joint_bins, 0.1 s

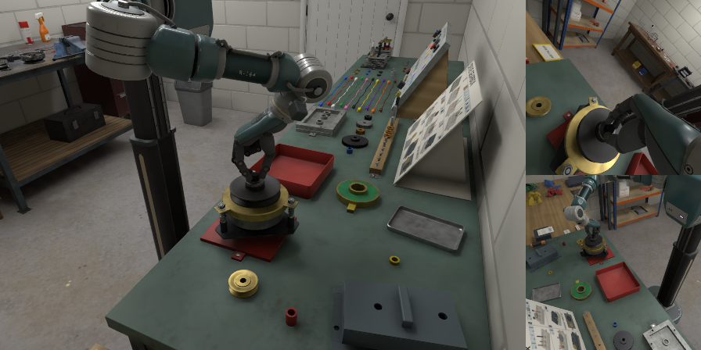R joints 86 53 -102 97 101 -108 -154, 422 -273 161, 0 0 -100, -94 -34 0, 11, tips 15 33 125, 24 59 126, 7 59 125, -10 42 56, -22 42 51. Torso joints 824. Base. Camera 713 -848 534, -37 78 -51, 91 42 -2

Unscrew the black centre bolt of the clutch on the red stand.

128 128 128 128 128 128 128 36 128 128 128 128 129 128 128 129 128 128 128 128 128 128 128 128 128 128 128
